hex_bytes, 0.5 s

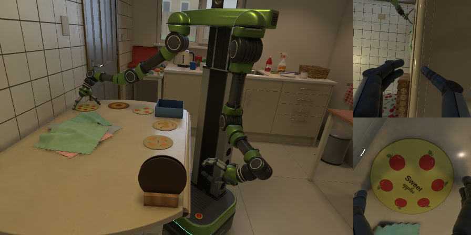R -635 558 1537, 1 100 0, 69 -1 73, 126, tips 0 -97 131, 12 98 132, -12 97 132. L 167 565 834, -93 0 37, 0 100 -1, 34, tips 0 26 145, 12 -25 147, -12 -25 147. Base. Camera 1342, 2 36 93, 100 -6 0

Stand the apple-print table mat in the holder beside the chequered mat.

8067FD8158008008000008008548448007BC81C8007C981C800800800800800800B9D800800800800800800800800800800800800
